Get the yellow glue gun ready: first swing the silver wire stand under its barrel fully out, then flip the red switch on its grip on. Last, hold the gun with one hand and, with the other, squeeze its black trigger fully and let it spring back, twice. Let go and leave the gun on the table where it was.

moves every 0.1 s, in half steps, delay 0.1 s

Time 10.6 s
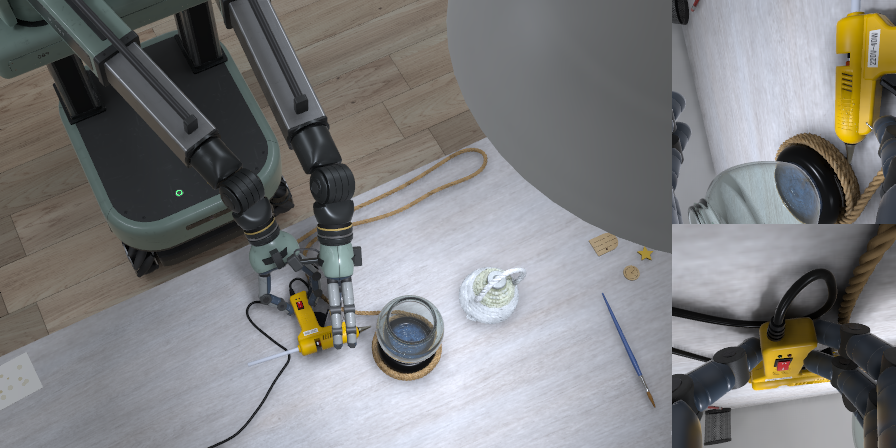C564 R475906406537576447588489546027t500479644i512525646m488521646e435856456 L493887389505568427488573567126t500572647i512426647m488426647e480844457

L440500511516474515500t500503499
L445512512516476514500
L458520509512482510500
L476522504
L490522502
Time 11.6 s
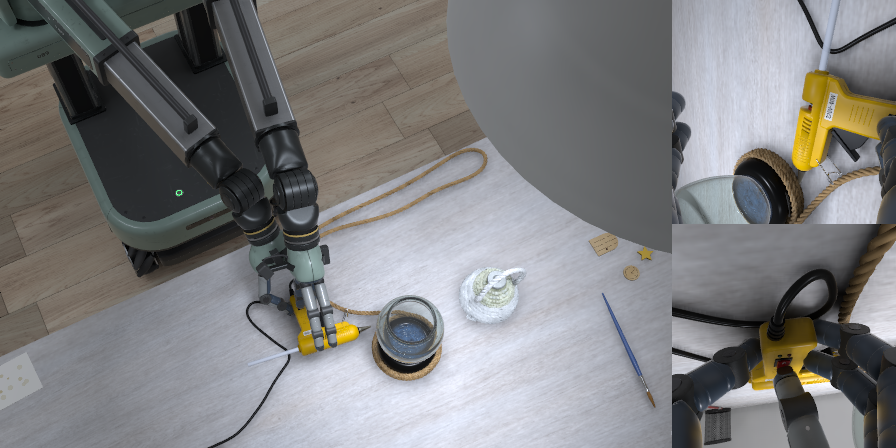C564 R475906406537576447588489546027t500479644i512525646m488521646e435856456 L482889391509577437468562572126t500575646i512426647m488426647e468841452

L504518477t500499500
hold
Lt500499500
hold
hold
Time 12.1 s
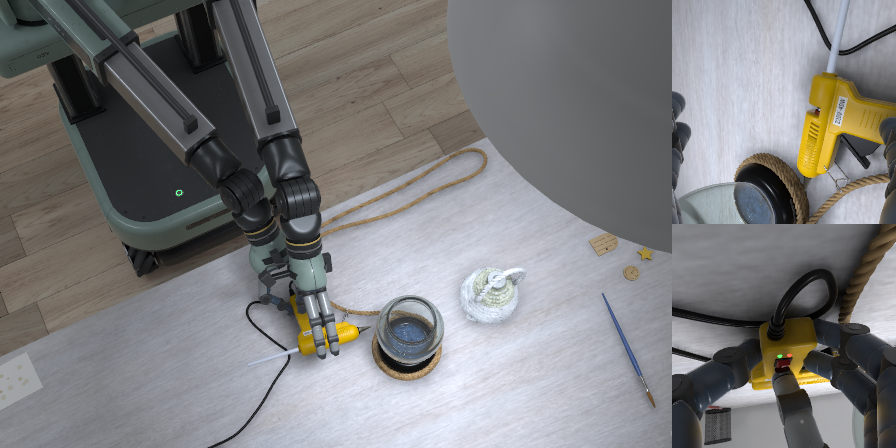C564 R475906406537576447588490546027t500479644i512525646m488521646e435856456 L483890388509578438468561573126t500576645i512426647m488426647e469841449

L499496498490504497500
L502482499486508497500t500498501
L516474498483512495500
L536470500483514495500
L554476502485516495500t500501500
L560490502485516495500t500501500
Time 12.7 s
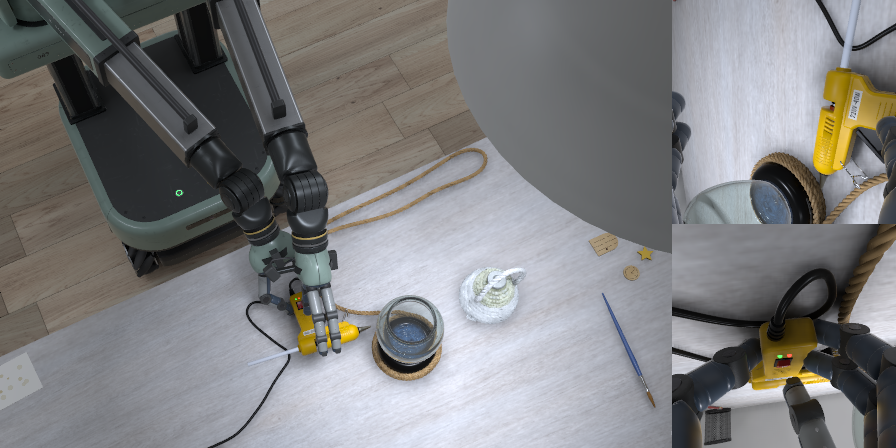C564 R475906406537576447588489546027t500479644i512525646m488521646e435856456 L485887387507574433473566570126t500574646i512426647m488426647e472841452

L552508502485514495500
L540524505488514496500
L525532504490510497500
L510534505
L493526505
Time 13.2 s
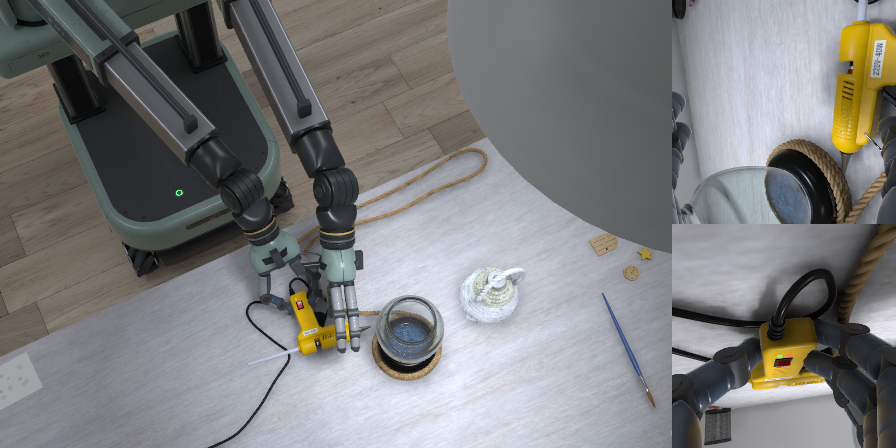C564 R475906406537576447588489546027t500479644i512525646m488521646e435856456 L494889388502568426482573566126t500575646i512426647m488426647e482845455

L481514507
L473506508
R500498500 L469502507
L467500503t500501499
L467500501
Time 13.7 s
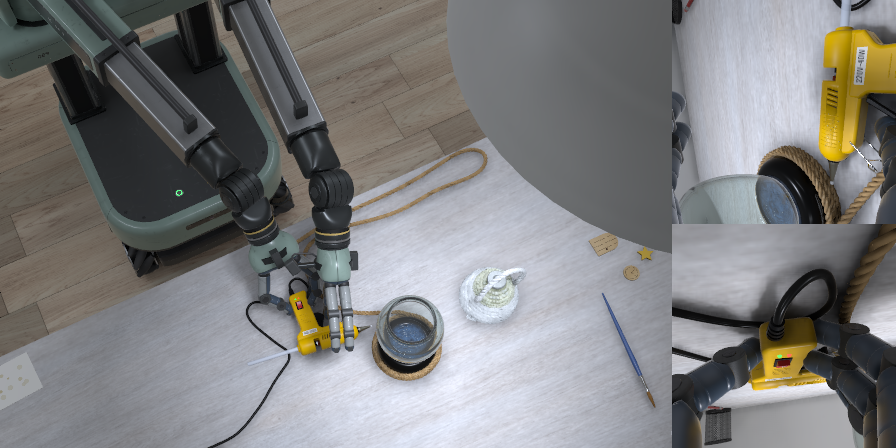C564 R474906406537576447588490546027t500479644i512525646m488521645e435856456 L491892389502567426483573566126t500573647i512426647m488426647e480849457

L472500499t500503498
L480500499
L497500499t500504498
L513500500t500505498
L525500499
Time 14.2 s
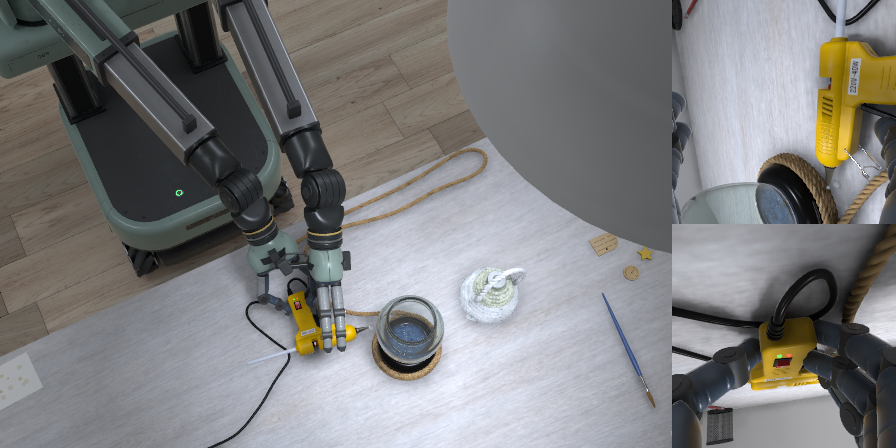C564 R474906406537576447588490546027t500478644i512525646m488521645e435856456 L489892389502567426484574566126t500573646i512426647m488426647e477849457

L530498495
L526500495t500505498
L518498496
L502500499t500504499
L489498504
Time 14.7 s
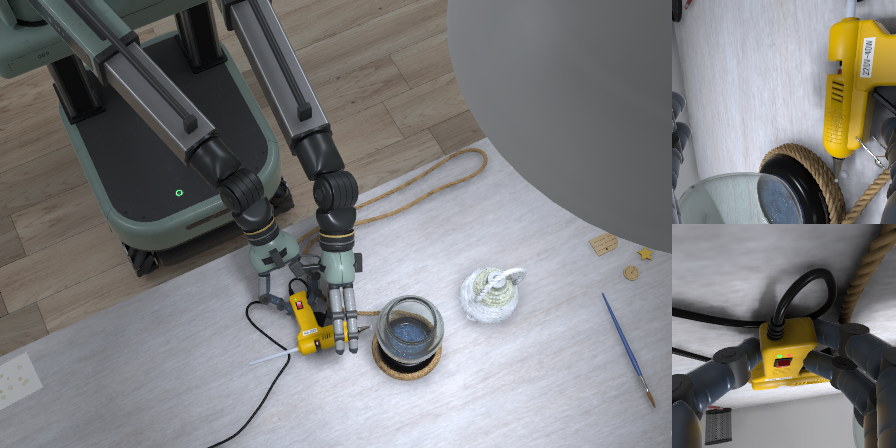C564 R475906406537576447588490546027t500479644i512525646m488521645e435856456 L493892388502567426483573566126t500577644i512426647m488426647e482849456

L477498506t500501500
L469498507
L467498503t500499500
L468498501
L474498499
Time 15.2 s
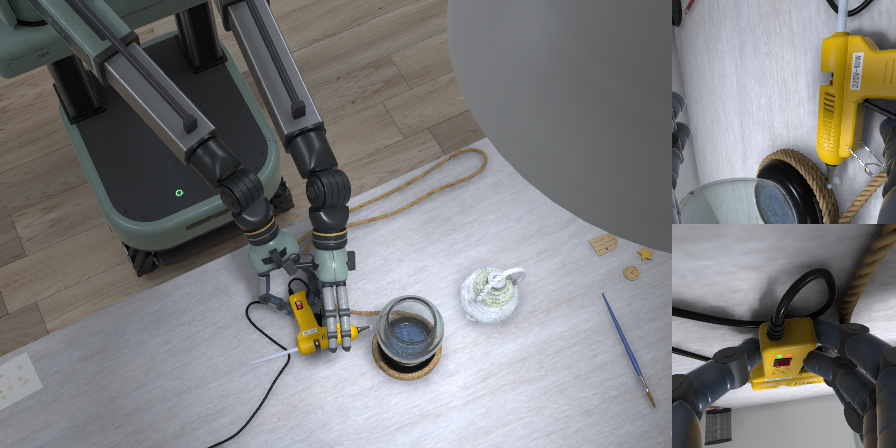C564 R474906406537576447588490546027t500478644i512525646m488521645e435856456 L490892389502567426483573566126t500576645i512426647m488426647e479849457

hold
L498498501
L513498502
L525498499
L530496495t500501500
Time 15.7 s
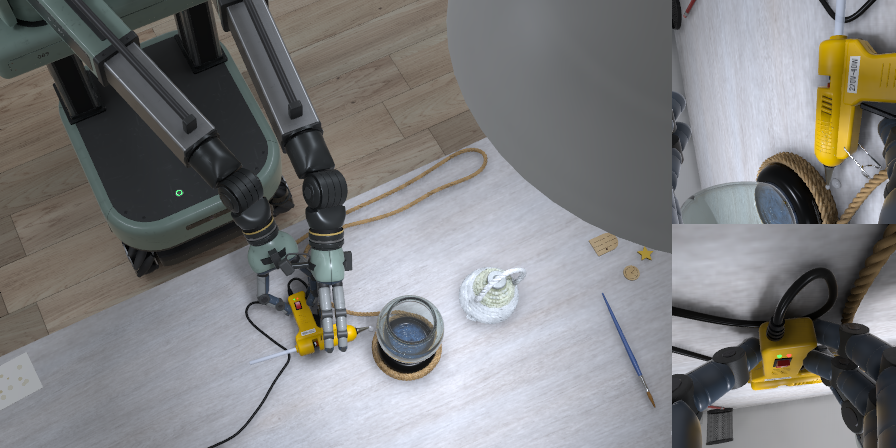C564 R474906406537576447588490546027t500479644i512525646m488521645e435856456 L490892389502567426484574566126t500575645i512426647m488426647e478849457

L527496492
L519496493
L511498496
hold
Lt500499500
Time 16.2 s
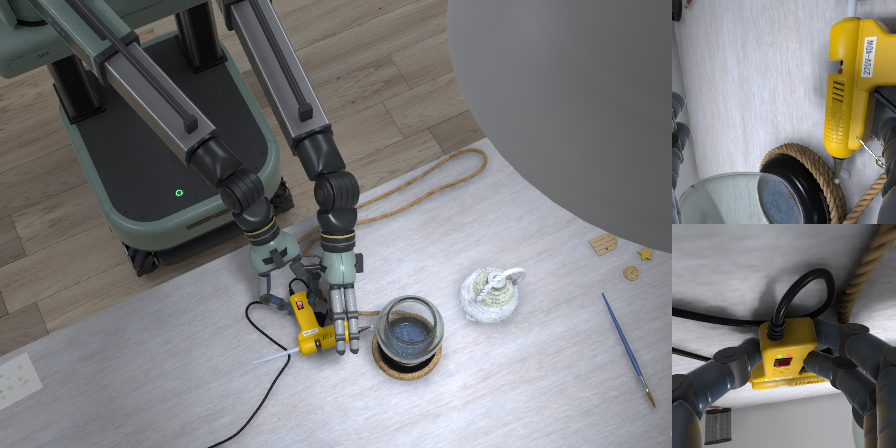C564 R475906406537576447588490546027t500479644i512525646m488521645e435856456 L494892388502567426483573566126t500576645i512426647m488426647e482849456

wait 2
Rt500517494i500488497m500486496 L500486500
Rt500499500i500499500m500499500 L500472500
Rt500498500i500502500m500502500 L500448500
Rt500496500i500504500m500504500 L498428501
R500490500t500490500i500510500m500512500 L500408500
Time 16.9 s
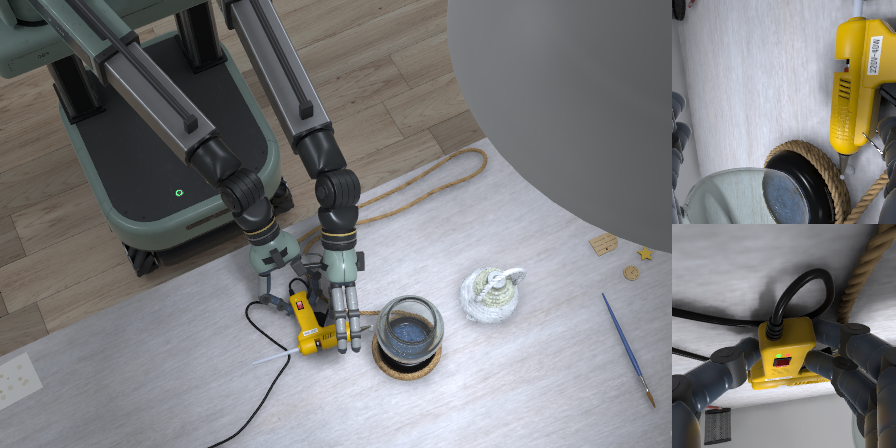C564 R475906406537576447588490546031t500476645i512526646m488522646e435856456 L494889388502567426482573566126t500575645i512426647m488426647e483846456

R498480501t500475500i500524500m500525500 L498398501
R496456501t500480500i500518500m500520500 L500390500
R492436503t500487500i500510500m500512500 L500388500
R484412504t500497500 L500392500
R476400504 L500398500
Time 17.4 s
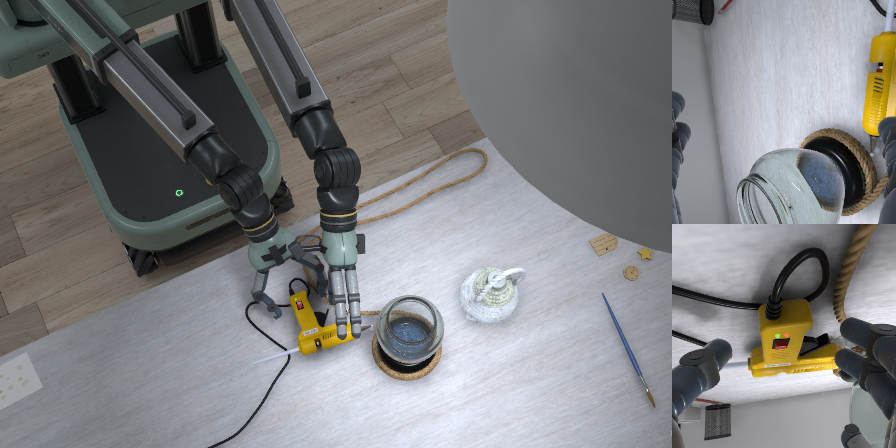C564 R474901406537576447588490546074t500454645i512546646m488544646e435851456 L494870388502567426482573566126t500575645i512426647m488426647e483830456

R470396506 L498410501
R469400507 L498422501
R472416506 L499438503
R476434504 L501452502
R484458504 L500470500
